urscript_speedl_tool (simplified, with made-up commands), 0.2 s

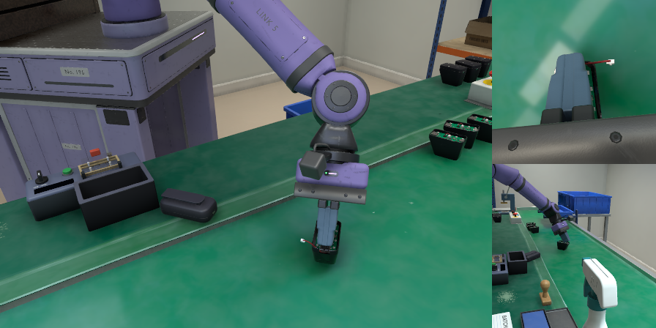R 93 365 406, -15 84 -52, -96 1 28, 0. Camera 413, -3 51 86, 100 5 0

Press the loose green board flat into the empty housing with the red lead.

speedl(in_tool([0.000, 0.000, 0.000, 0.00, 0.00, 0.00]), a=5)
rq_move(255)
